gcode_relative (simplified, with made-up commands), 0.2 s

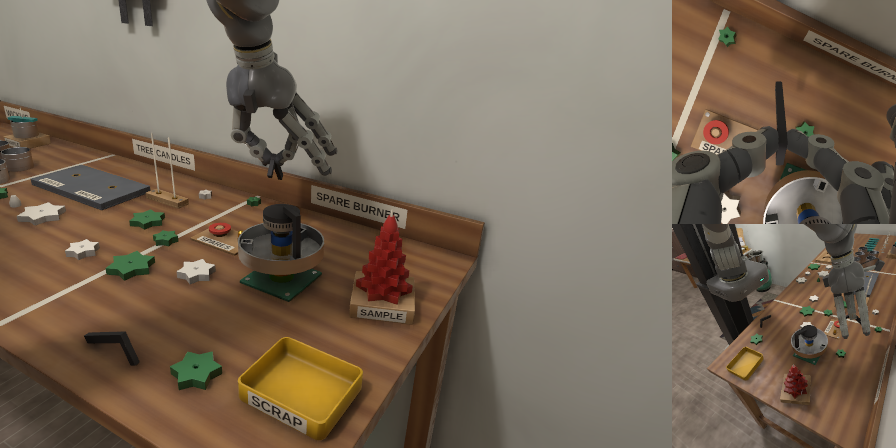R 682 4 970, 30 7 -95, 45 -89 7, 1, tips 0 -15 175, 30 99 175, 0 9 177, -30 99 175. Camera 65 -576 1239, 74 52 -43, 59 -80 5

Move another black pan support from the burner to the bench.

G91 G1 X10.7 Y24.3 Z-24.2 A4.8 B-8.8 C4.5 S0.0
